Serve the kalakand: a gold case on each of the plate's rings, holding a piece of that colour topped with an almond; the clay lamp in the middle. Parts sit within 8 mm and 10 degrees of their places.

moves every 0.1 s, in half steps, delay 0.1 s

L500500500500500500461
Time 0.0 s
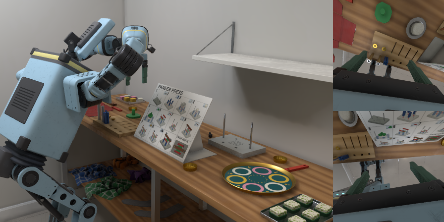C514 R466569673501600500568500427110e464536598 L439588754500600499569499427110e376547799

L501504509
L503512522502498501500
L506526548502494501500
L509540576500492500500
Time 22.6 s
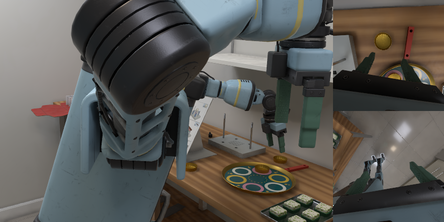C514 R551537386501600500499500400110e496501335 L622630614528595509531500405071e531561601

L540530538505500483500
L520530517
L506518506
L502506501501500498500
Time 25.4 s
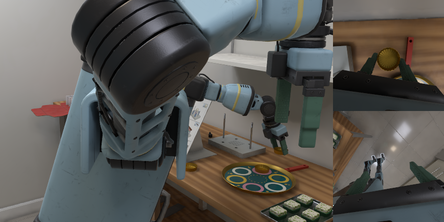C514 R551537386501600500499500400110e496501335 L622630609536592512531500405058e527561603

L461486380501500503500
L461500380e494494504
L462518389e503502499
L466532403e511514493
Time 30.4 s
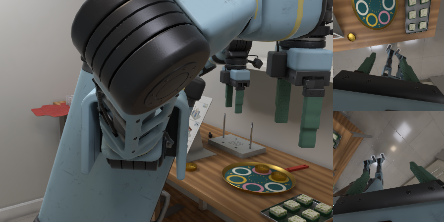C514 R551537386501600500499500400110e496501335 L556566530500600500523500403066e534537599

B500505502
B501507503
B501509505
B501511506
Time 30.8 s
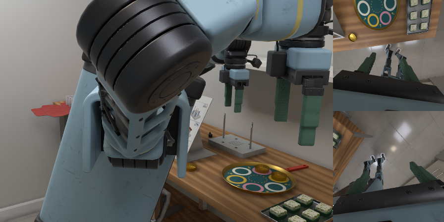C514 R552537389501600500500500400110e497501338 L555566534500600500524500403066e533537603

B501513507
B502516507
B502518508
B502520510
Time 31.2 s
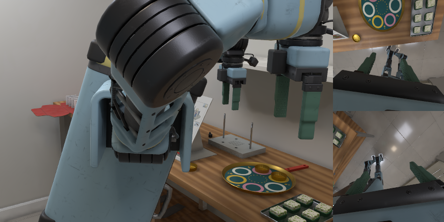C514 R555537399501600500502500400110e501501345 L554566544500600500526500404066e530537611

B501521511
B502523511
B502526512
B502528513
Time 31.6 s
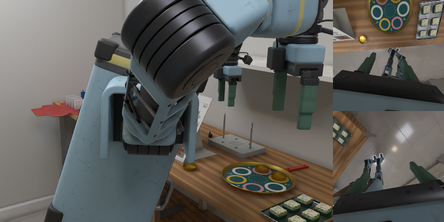C514 R558538412501600500506500400110e506501356 L552566557500600500530500405066e526537623

B502529514
B503530515
B503532516
B503533516
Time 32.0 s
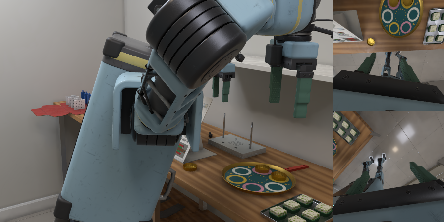C514 R562537428501600500510500401110e512501371 L550566572500600500534500406066e520537638

B502534517
B502535518
B503536518
B503537518
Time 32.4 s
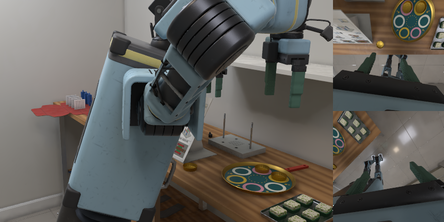C514 R565537448501600500516500401110e518501388 L545566591500600500539500408066e512537656

B503538518
B503539519
B503539519
B503540519
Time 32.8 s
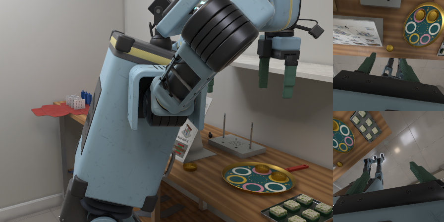C514 R567537470501600500521500402110e524501408 L539566612500600500544500410066e502538674

B503540519
B503539520
B503540520
B503540519
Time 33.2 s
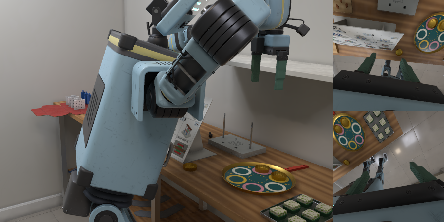C514 R568537493501600500527500404110e529501428 L531566633500600500549500413066e491538693

L500500500 B503539519
B503539519
B503538519
B503538518
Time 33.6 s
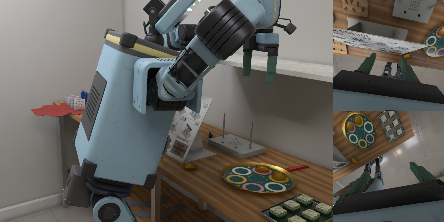C514 R567537515501600500533500405110e532501449 L523566653500600500554500416066e479537711

B503537518
B503536518
B503534517
B503533516
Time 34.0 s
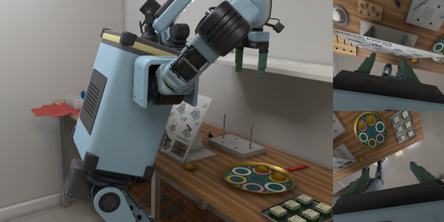C514 R566537536501600500538499407110e534501467 L514566671500600500559500419066e467537726

B503532516
B502531515
B502530514
B502528513
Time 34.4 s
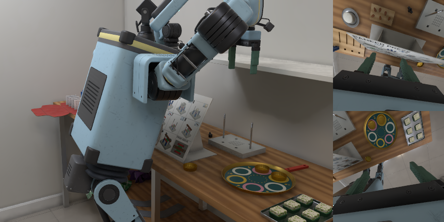C514 R564537554501600500542500409110e535501484 L505566686500600500562500422066e456537739

B502526513
B502524512
B502522511
B502520510
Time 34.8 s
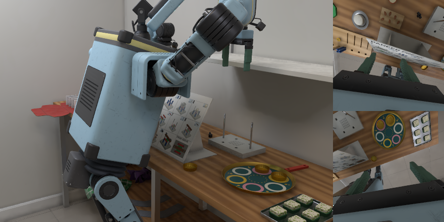C514 R561537568501600500545500411110e535501497 L498566698500600500565500424066e447537749

B502518509
B502516508
B501515507
B501512506
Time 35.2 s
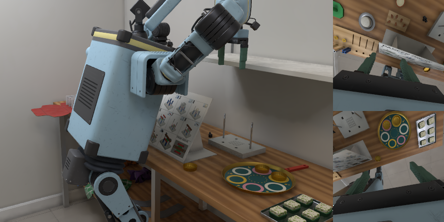C514 R559537577501600500548500412110e535501506 L493566706500600500567500426066e440537756

B501510505
B501507504
B500505502
hold
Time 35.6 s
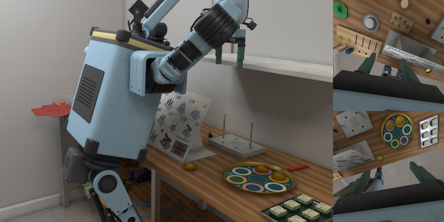C514 R558537582501600500549500413110e535501510 L490566709500600500568500427066e437537758

hold
hold
hold
hold
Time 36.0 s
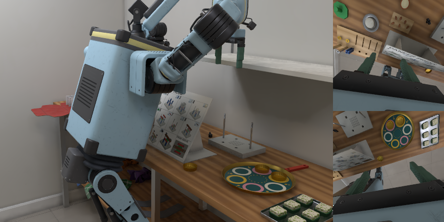C514 R558537582501600500549500413110e535501510 L490566709500600500568500427066e437537758

hold
hold
hold
L507510511500502500504
L517524526
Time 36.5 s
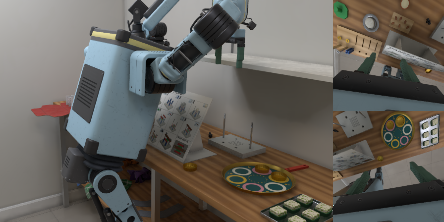C514 R558537582501600500549500413110e535501510 L490566709500600500568500427066e437538759

L528544549500504500500
L539560569498508499500
L545572584498510499500
L547578591500510500500
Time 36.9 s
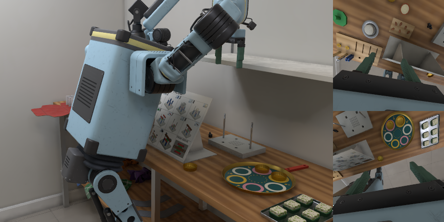C514 R558537582501600500549500413110e535501510 L497577722500600499565500424070e433545759

L542578591503510499500
L537580594501510498500
L530580598501510498500
L525580598501510498500e496516499
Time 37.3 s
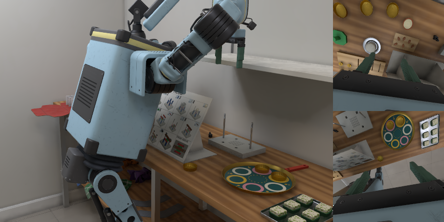C514 R558537582501600500549500413110e535501510 L506597745500600499558500419070e431552759

L518580600501510498500
L514580601501510498500
L508582599500508500500
L504582598502508501500
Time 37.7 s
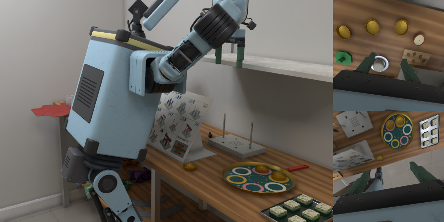C514 R558537582501600500549500413110e535501510 L509613764500600499553499415070e432556759

L500584590503508499500
L499582575501508498500
L499564548
L502542521
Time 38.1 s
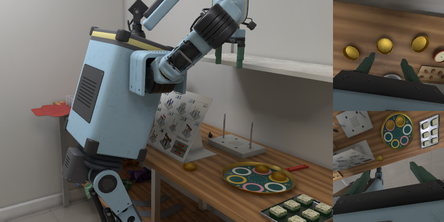C514 R558537582501600500549500413110e535501510 L508632783499600499548500412070e437562758

L502522507
hold
hold
hold
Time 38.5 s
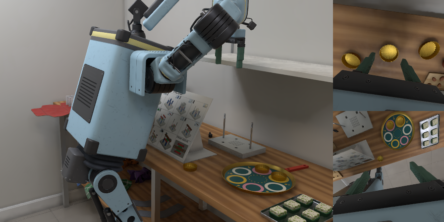C514 R558537582501600500549500413110e535501510 L508635784500600500548500412070e437563758

L503512499
L503526499e506504500
L503536499e507506498
L502536501501500498500
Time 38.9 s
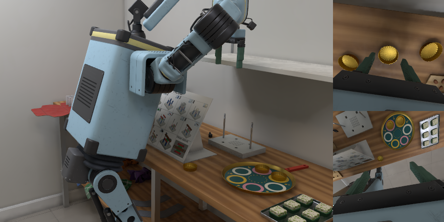C514 R558538582501600500549500413110e535502510 L508640784500600500548500412070e439565758

L499528502
L500520500500500500497
L500510500500500500496
L500504500
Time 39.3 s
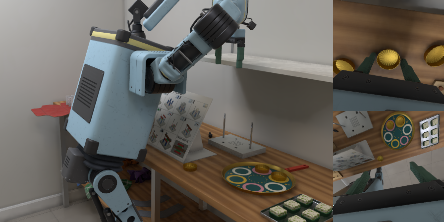C514 R558537582501600500549500413110e535501510 L508645784500600500547500412066e440566757

L500500500500500500497
hold
L500500500500500500497
hold
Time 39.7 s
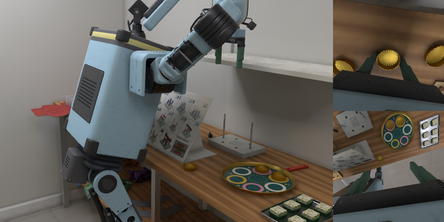C514 R558537582501600500549500413110e535501510 L508645784500600500547500412060e440567757

L500500500500500500497
hold
hold
L500496500
L500482500
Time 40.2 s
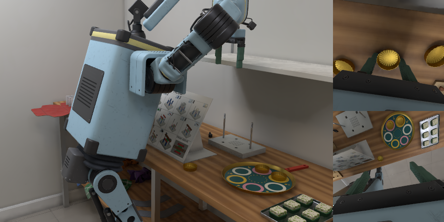C514 R558537582501600500549500413110e535501510 L508645784500600500547500412058e440566757

L500464500
L499434497
L497406495
L496388492500502500500
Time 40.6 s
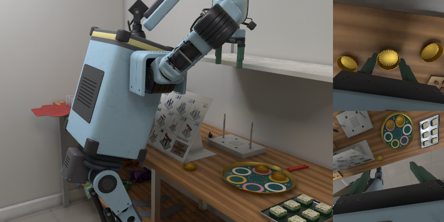C514 R558537582501600500549500413110e535501510 L508634784500600500548500412058e436562758

L496382486e479454506
L494380479
L490380472
L487384460499502502500
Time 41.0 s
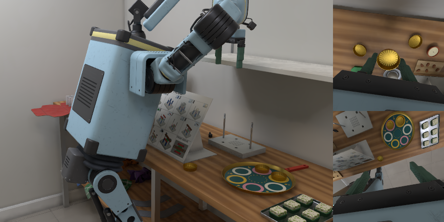C514 R558537582501600500549500413110e535502510 L507607780501600500547500412058e432553759

L487388450
L482400438500502500500
L479408422500502500500
L475428408499504502500e488474498
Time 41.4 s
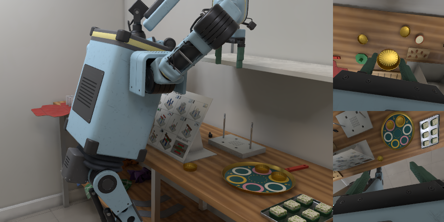C514 R558537582501600500549500413110e535501510 L504583768501600500546500411058e429547759

L475444395499504502500
L473462388499504502500
L470478383499504502500
L469482379498504499500
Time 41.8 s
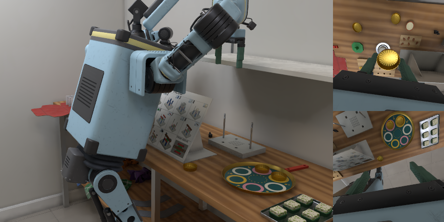C514 R558538582501600500549500413110e535501510 L498572744500600501543501410058e427543759

L471484381498504499500
L473484388497504501500
L476486398497504501500e537474497
L483490423e530476497
